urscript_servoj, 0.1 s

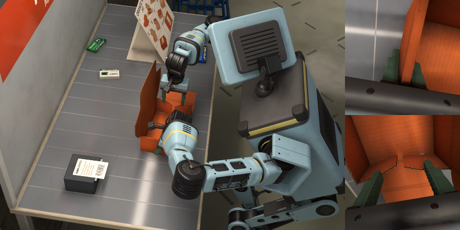R joints 140 31 -92 104 102 -92 -15, 494 -110 886, 2 0 -100, 100 -3 2, 69. L joints 138 35 -103 119 74 -75 82, 517 113 818, 38 -5 -92, -9 -100 1, 13. Torso joints 267. Base. Camera 338 1303 2213, 8 -71 -70, -98 -17 6
servoj([2.4357, 0.5368, -1.6053, 1.8205, 1.7854, -1.6000, -0.2536]) # right
rq_move(96) # right
servoj([2.4152, 0.6105, -1.8047, 2.0802, 1.2900, -1.3096, 1.4397]) # left
rq_move(225) # left
set_torso([0.267])
set_base([0.000, 0.000, 0.0000])

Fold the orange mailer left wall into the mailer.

servoj([2.4226, 0.5350, -1.6175, 1.8198, 1.7770, -1.5949, -0.2578]) # right
rq_move(94) # right
servoj([2.3812, 0.6104, -1.8400, 2.0887, 1.2041, -1.2808, 1.4702]) # left
rq_move(226) # left
set_torso([0.266])
set_base([0.000, 0.000, -0.0001])
